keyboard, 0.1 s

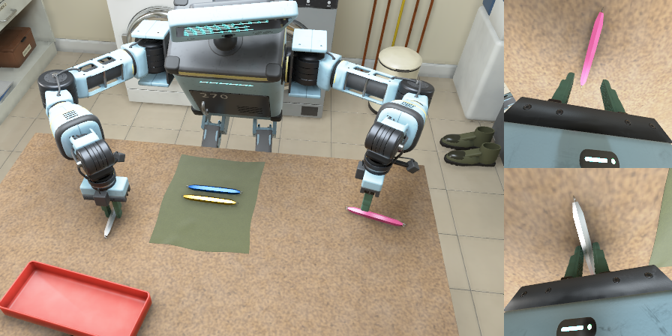R -372 979 813, 0 100 0, 100 0 -8, 19. L 311 922 815, 0 100 1, -35 1 -94, 50. Base. Camera 995, 0 70 71, 100 -1 0

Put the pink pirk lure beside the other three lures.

R> x10 L> d9 s2
